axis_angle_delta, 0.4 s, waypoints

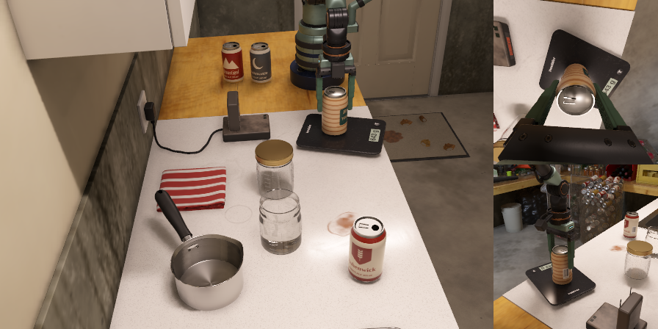R 357 0 1007, 1 0 -100, 0 100 0, 66. Camera 1585 -204 1707, -82 -2 -58, 2 100 -7

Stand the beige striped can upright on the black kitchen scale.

position: 0.0 0.0 -0.1; rotation: -0.12 -0.98 0.16 0.2; gripper: 8.0
